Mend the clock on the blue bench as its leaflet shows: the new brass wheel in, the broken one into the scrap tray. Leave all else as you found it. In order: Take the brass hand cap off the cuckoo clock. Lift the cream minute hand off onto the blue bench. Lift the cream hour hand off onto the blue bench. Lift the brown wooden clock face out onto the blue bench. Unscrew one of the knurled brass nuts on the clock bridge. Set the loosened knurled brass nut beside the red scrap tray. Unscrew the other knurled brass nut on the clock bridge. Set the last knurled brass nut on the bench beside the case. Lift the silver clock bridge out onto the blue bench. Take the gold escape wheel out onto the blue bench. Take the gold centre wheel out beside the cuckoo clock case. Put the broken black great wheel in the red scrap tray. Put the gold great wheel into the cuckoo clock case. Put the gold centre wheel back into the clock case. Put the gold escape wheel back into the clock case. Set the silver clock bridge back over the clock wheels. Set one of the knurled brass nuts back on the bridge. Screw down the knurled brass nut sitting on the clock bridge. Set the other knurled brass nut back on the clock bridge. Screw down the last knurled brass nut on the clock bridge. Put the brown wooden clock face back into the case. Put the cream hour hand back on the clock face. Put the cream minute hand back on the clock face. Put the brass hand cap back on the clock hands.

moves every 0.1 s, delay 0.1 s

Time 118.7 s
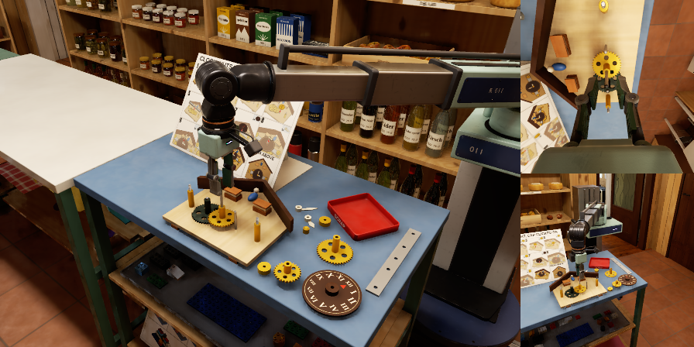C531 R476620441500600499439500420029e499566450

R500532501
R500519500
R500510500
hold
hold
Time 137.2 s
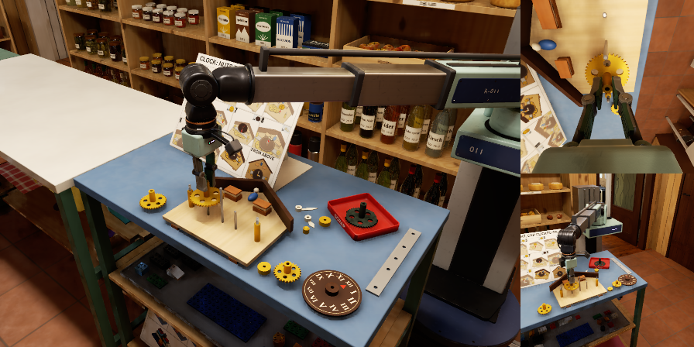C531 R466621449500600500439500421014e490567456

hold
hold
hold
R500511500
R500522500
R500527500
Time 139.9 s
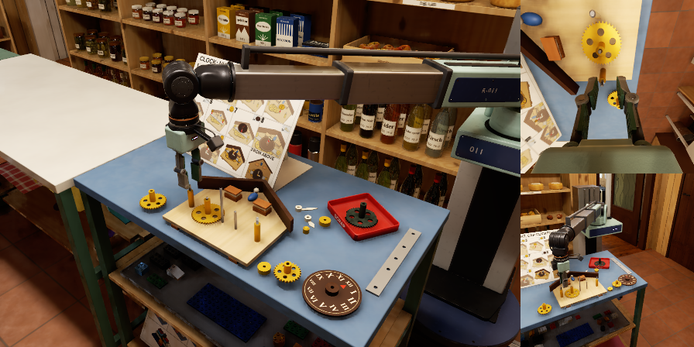C531 R452621455500600500439500421028e473567462

R444515523
R450521521
R462524516
R477523510
R489519505
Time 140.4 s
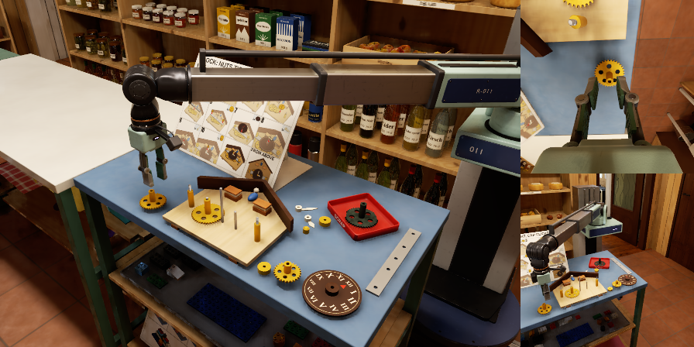C531 R431628464500600500439500421028e455574469

hold
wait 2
R500500500
hold
R500501500
R500508500
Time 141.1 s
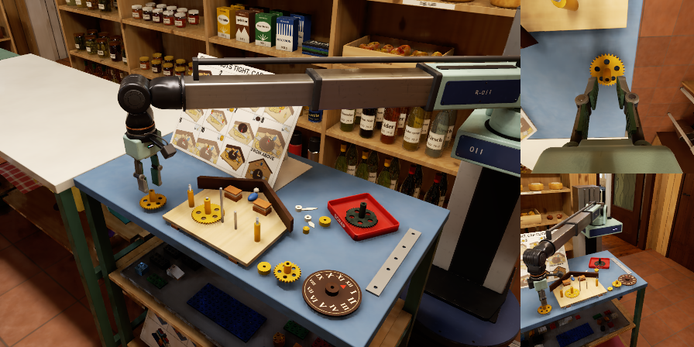C531 R429632464500600500439500421028e454576469

R500516500
R500519500
R500516500
R500510501
hold
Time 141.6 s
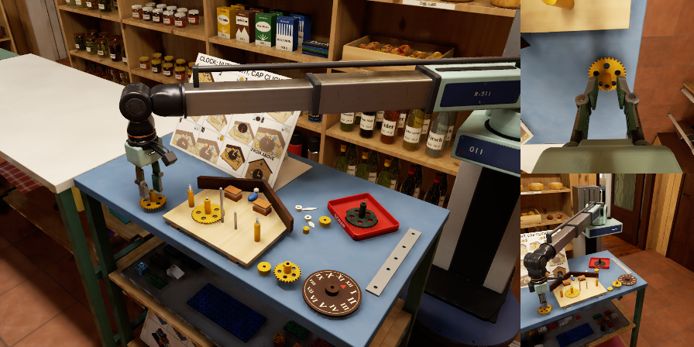C531 R429637464500600500439500421028e454581469

hold
R500500500500500500481
hold
hold
hold
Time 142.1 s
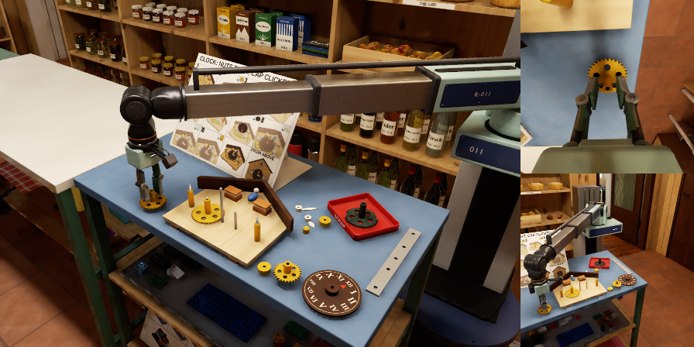C531 R429639465500600500439500421015e454582470

hold
hold
hold
R500500500500500500490
hold
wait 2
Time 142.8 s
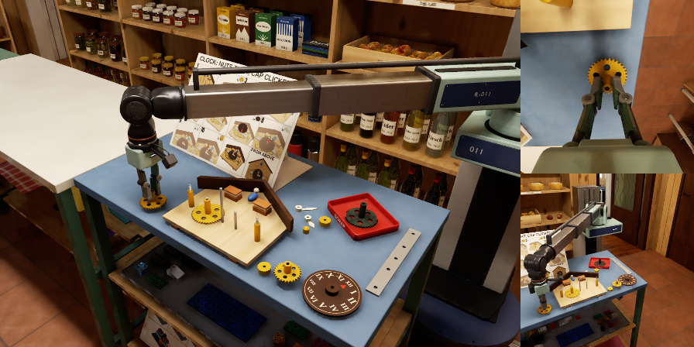C531 R429639465500600500439500421014e454582470

hold
R500492500
R501482499
R509467496
R518455491
R530451485
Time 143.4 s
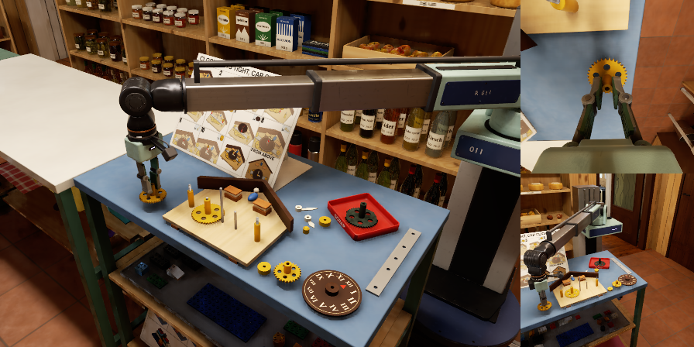C531 R432630463500600500439500421014e456574469

R539452481
R545457478
R549461476
R552465474
R554469474
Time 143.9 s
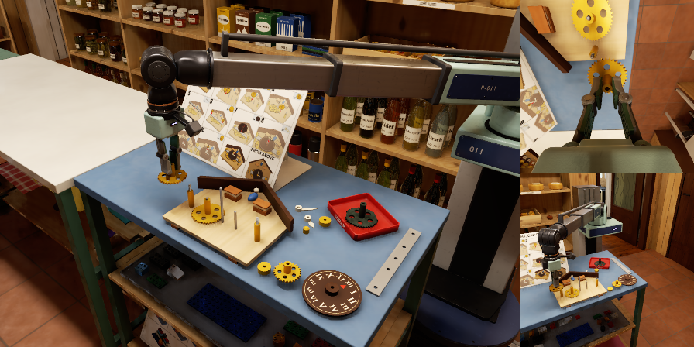C531 R450612454500600500439500421014e474558461

R556473473
R556478473
R550490476
R540500480
R526509487
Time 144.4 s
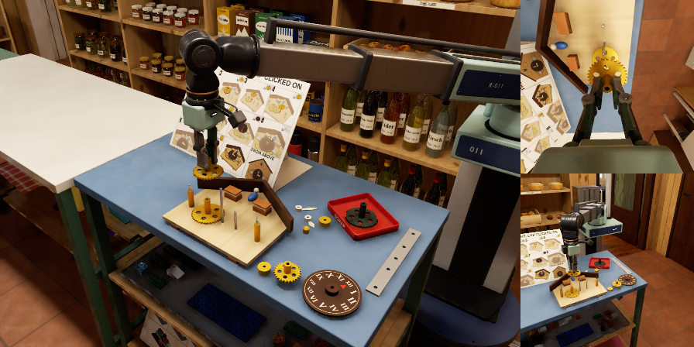C531 R472604444500600500439500421014e495552452

R513512493
R505510498
hold
hold
hold
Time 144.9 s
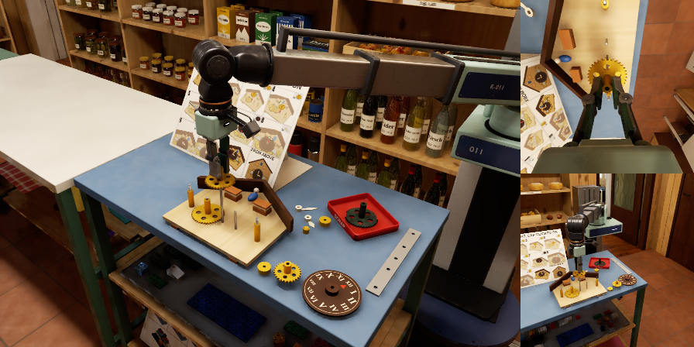C531 R475608442500600500439500421014e498555450

hold
R500501500
R500503500
R500505500
R500506500
R500507500
R500507500
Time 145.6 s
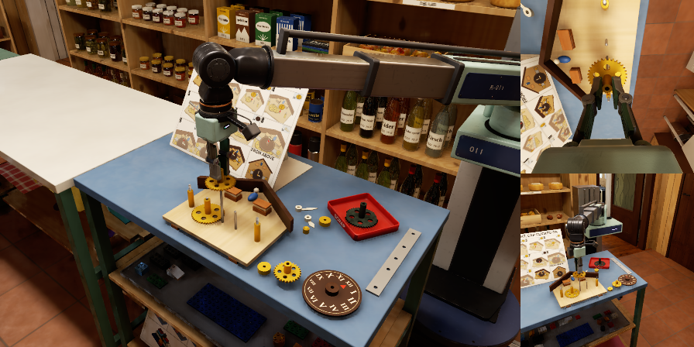C531 R475609442500600500439500421014e498556450

R500506500
hold
hold
hold
hold
R500512500
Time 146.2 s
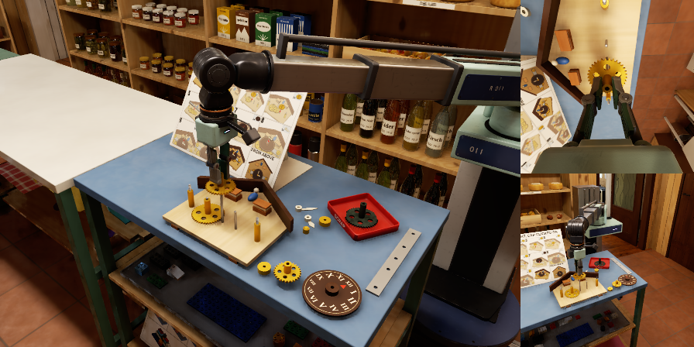C531 R475612442500600500439500421014e498558450

R500526500
R500541500
R500549500
R500545500
R500535500
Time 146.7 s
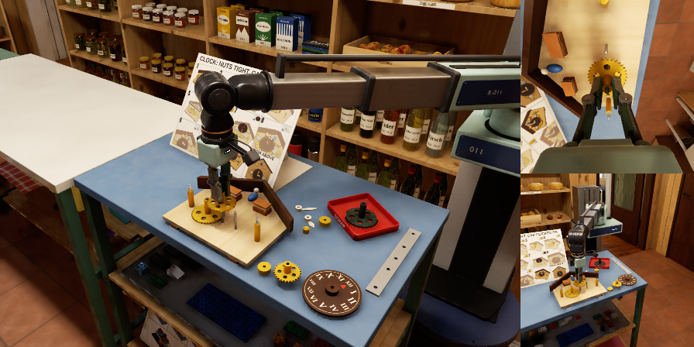C531 R475625442500600500439500421014e498568450

R500522500
R500514500
hold
hold
hold
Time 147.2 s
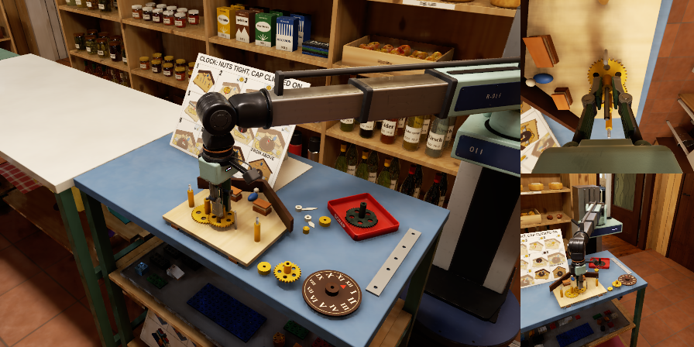C531 R475634442500600500439500421014e498578450

R500500500500500500514
hold
hold
hold
R500499500
R500492500
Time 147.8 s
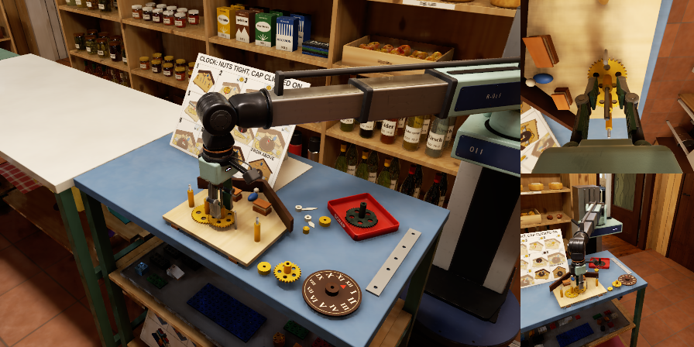C531 R475634442500600500439500421028e498578450

R500481500
R500464500
R501450499
R506443494
R512444487
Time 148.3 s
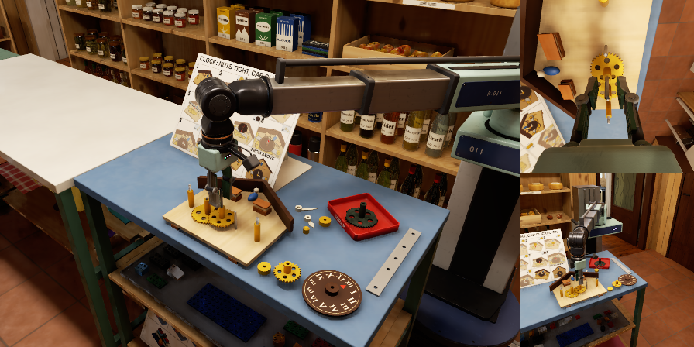C531 R475624442500600500439500421028e498569450

R520458478
R527477470
R534499463
R539515457
R541524454
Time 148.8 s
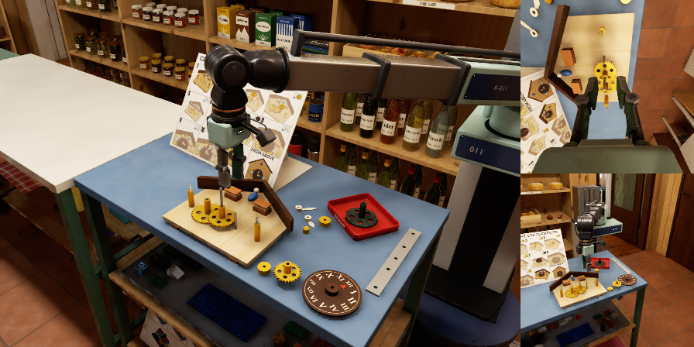C531 R483608432500600500439500421028e506556442

R543528453
R543529453
R542529453
R539532457
R534534462
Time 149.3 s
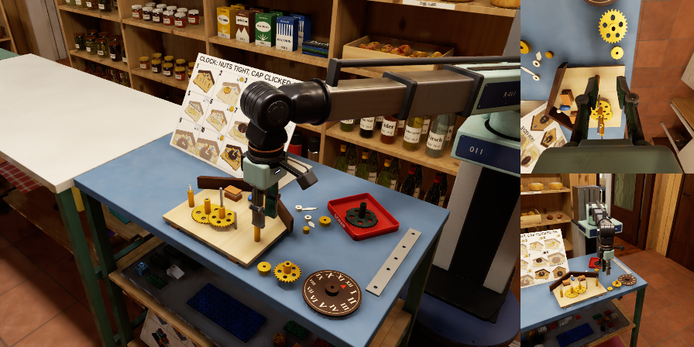C531 R503621411500600500439500420028e526568422

R524532474
R514527485
R506517494
hold
hold
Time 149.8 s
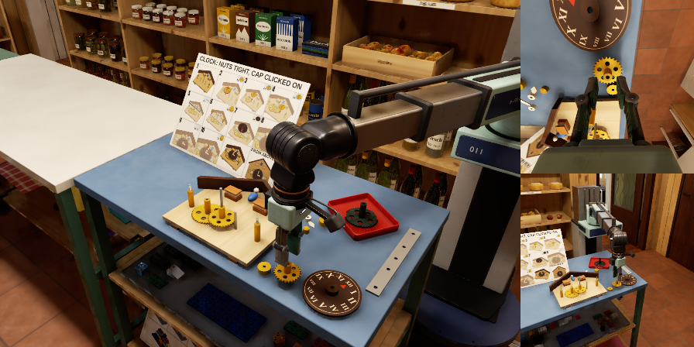C531 R510632402500600500439500421028e531576416

hold
hold
R499508500
R499516500
R499519500
R500515500
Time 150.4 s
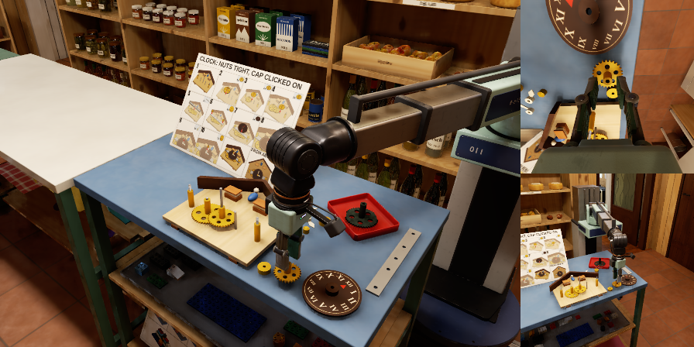C531 R511634402500600500439500421028e531579416

R500509500
hold
hold
R500500500500500500481
hold
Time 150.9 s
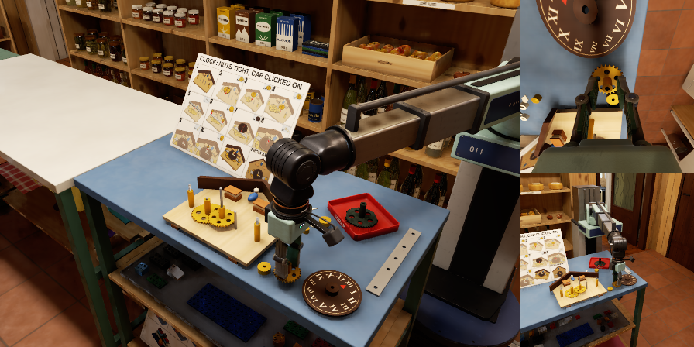C531 R510638402500600500439500421028e531582416

hold
hold
hold
hold
R500492500500500500490
R499481501
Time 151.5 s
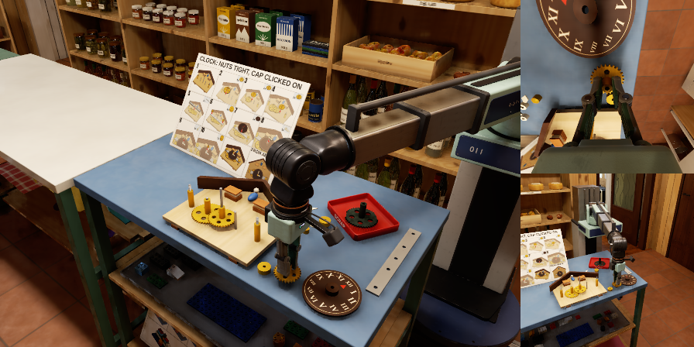C531 R510638402500600500439500421014e531582416

R494466507
R487454516
R478450527
R471452536
R466459542
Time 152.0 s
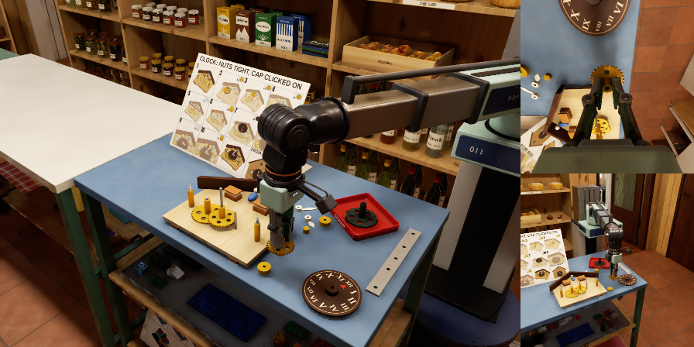C531 R504621409500600500439500421014e526567423

R462467547
R459479550
R458490551
R462504546
R470515537
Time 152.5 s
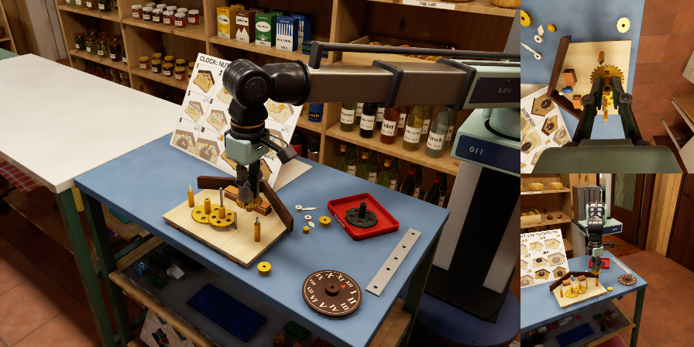C531 R489612428500600499439500420014e513559437

R481520524
R490519512
hold
R499506501
hold
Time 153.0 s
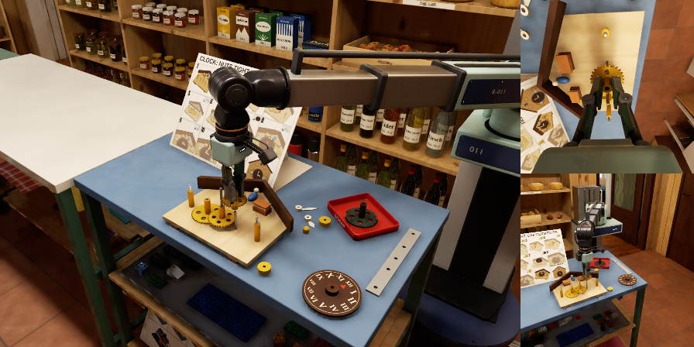C531 R483619436500600500439500420014e506565445

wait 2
R501501500
R501503500
R500505499
R500506499
R500506500
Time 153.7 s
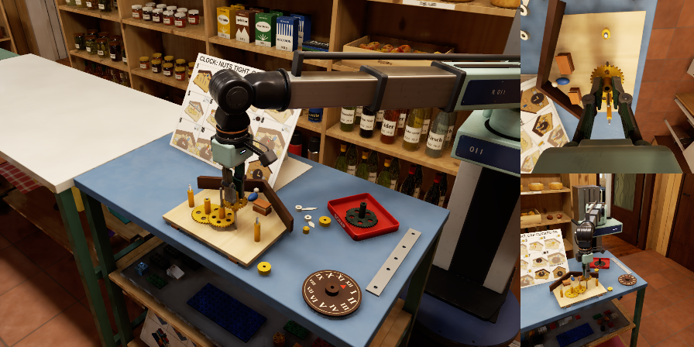C531 R483620436500600500439500421014e506566445

R500507500
hold
R500503500
hold
hold
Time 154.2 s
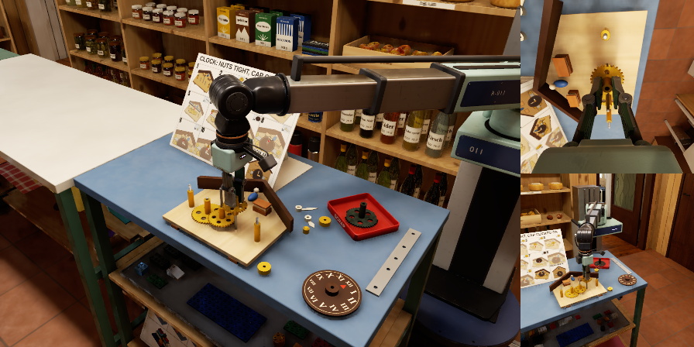C531 R483623436500600500439500421014e506568445

R500512500
R500522500
R500527500
R500525500
R500518500
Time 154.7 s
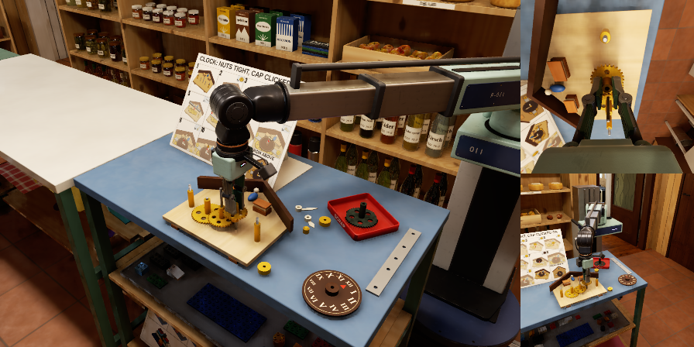C531 R483629436500600500439500421014e506575445

R500513500
hold
hold
hold
R500501500500500500514
hold
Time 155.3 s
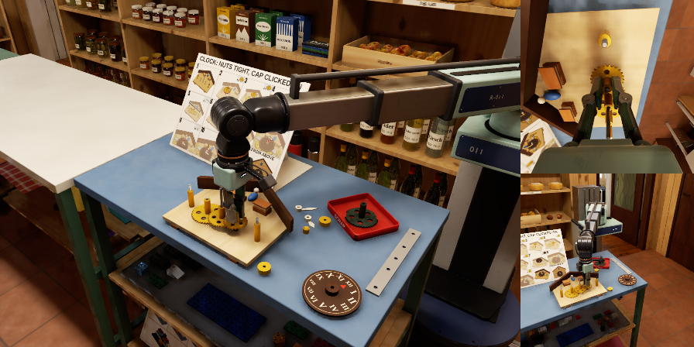C531 R483633436500600500439500421014e506578445

hold
R500500500
R500498500
R500491500
R501484500500502500512
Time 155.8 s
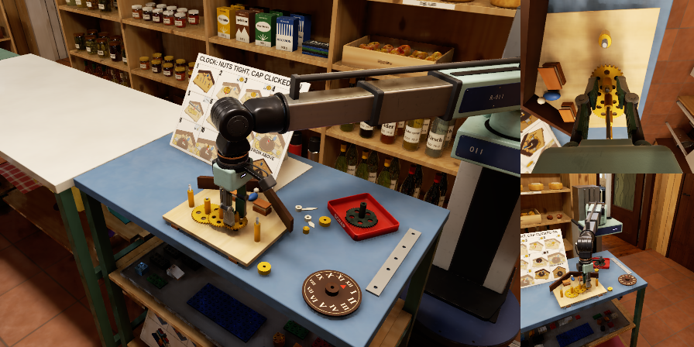C531 R483634436500600500439500421028e506578445

R504476499500509500500
R511472498500518500500
R526475494500528500500
R542481491500533500500
R556490488500533500500
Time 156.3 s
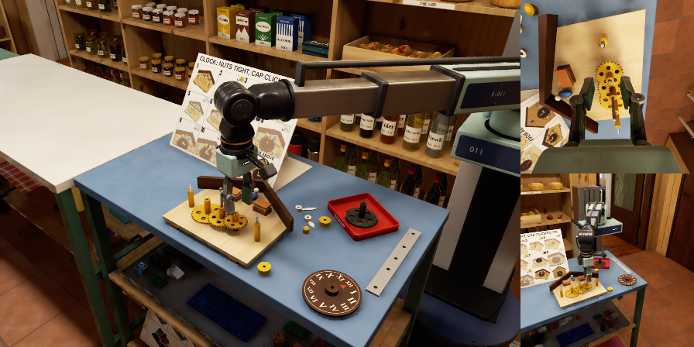C531 R488624435500600500423500436040e513568444

R562497487500530500500
R565501486500527500500
R565504486500525499500
R565507486500523499500
R565509486500522499500
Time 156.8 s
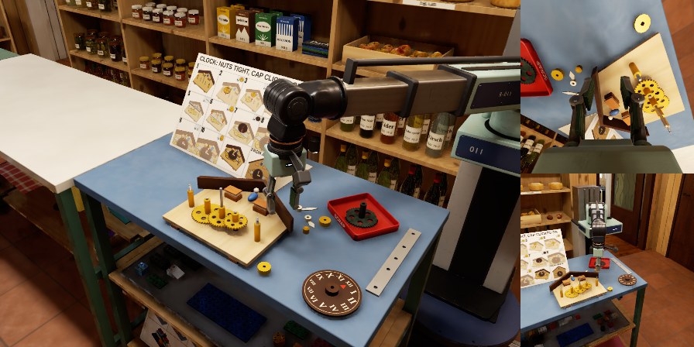C531 R514623429500600500404500473040e539569440

R565511486500522500500
R565512486500522500500
R564514487500523500500
R563516487500523499500
R563519487500524499500
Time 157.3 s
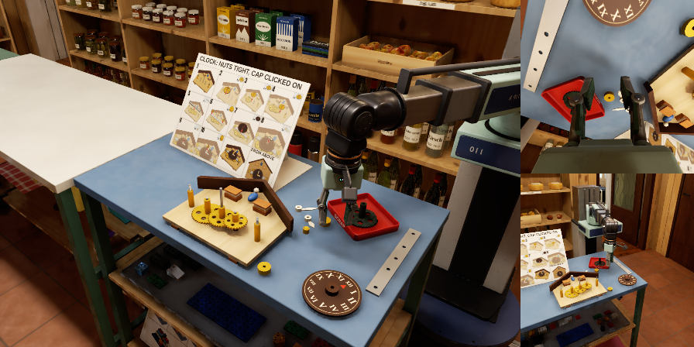C531 R541628423499600500400499505040e565574436

R562521487500525499500
R557524488499529500500
R550526489499532500500
R536526492500531500500
R522521495500526499500
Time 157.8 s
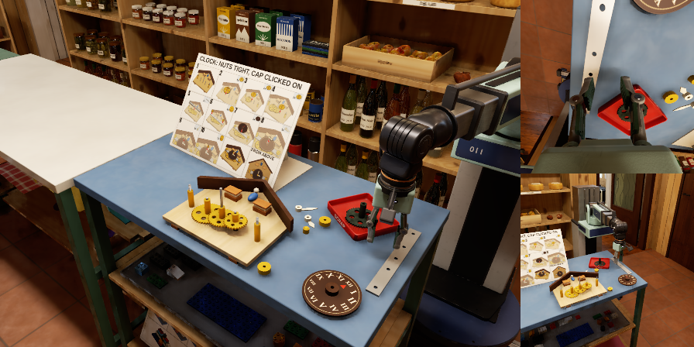C531 R565638418500600500410500544040e586582434

R511514498500517499500
hold
hold
hold
hold
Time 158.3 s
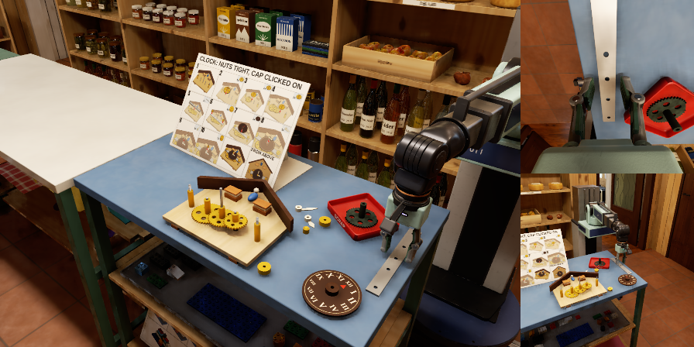C531 R569642417500600500421500561040e588585434

R499504500
R499508499
R499510499
R500509499
hold
hold
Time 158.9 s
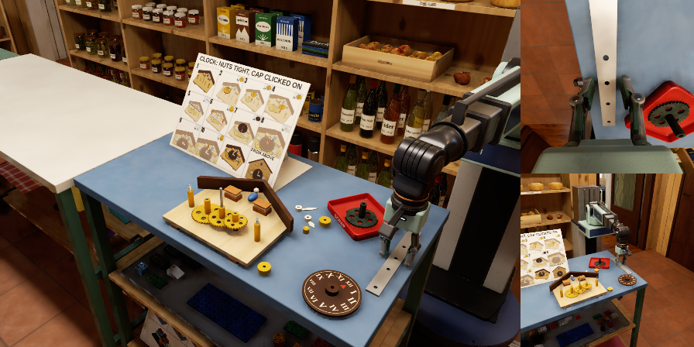C531 R569645417500600500420500561040e587588433

hold
R500500501500500500481
hold
hold
R500500500
hold
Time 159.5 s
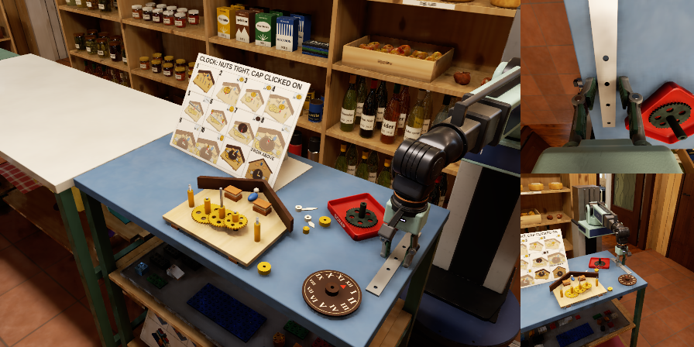C531 R569645417500600500420500561028e587588434

hold
hold
R500500500500500500490
hold
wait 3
R500492500
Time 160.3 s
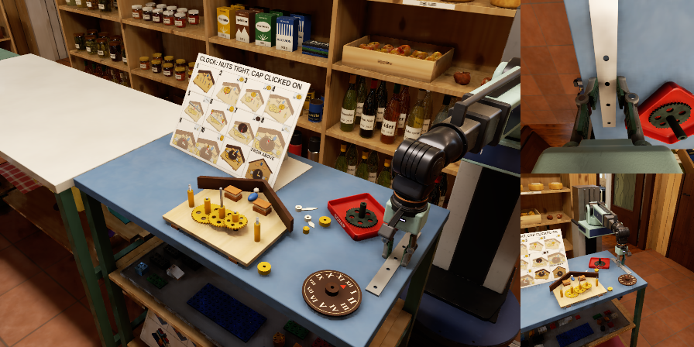C531 R569645417500600500420500561028e587588434

R499482500500499501500
R495469501500491501500
R490460503500482500500
R480457505500476500500
R472459507500475500500
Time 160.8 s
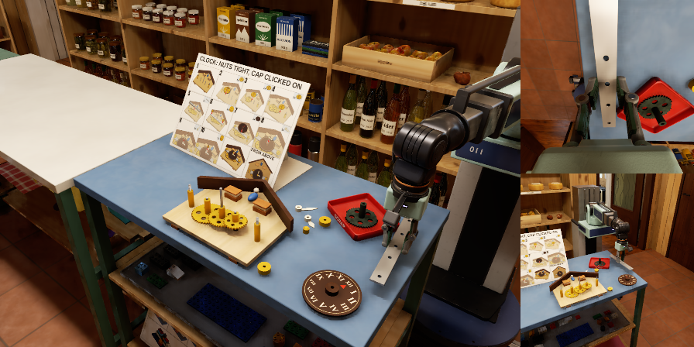C531 R566633418500600500412500547028e585578434

R461465510500475500500
R452471513500476500500
R444477515500477500500
R439481516500478500500
R435484517500479500500
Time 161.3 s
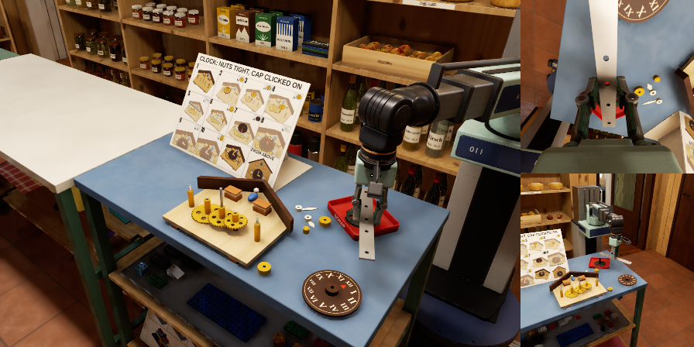C531 R546621423500600500401500514028e566568437

R434486517500479500500
R434487518500479501500
R435487518500479501500
R435487518500479501500
R434487517501479500500
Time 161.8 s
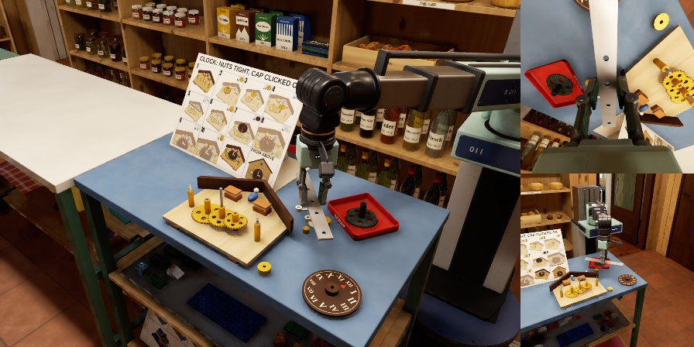C531 R519616430500600500401500483028e540563442

R434487517501479500500
R434487517500479501500
R436488517500478501500
R439490517500477501500
R445494515500477500500
